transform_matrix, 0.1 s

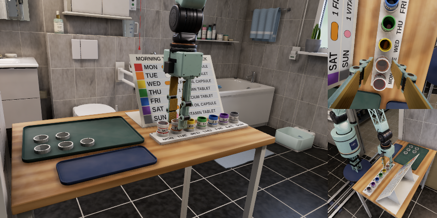R 720 -116 63, 0 0 -100, -100 0 0, 55. Camera 52 356 356, 81 -50 -30, -51 -86 6
matrix: 0.000 -1.000 0.001 0.720 -1.000 0.000 0.000 -0.116 0.000 -0.001 -1.000 0.063; gripper: 0.055

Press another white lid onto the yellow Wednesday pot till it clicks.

matrix: -0.002 -1.000 0.001 0.720 -1.000 0.002 0.000 -0.116 0.000 -0.001 -1.000 0.064; gripper: 0.054
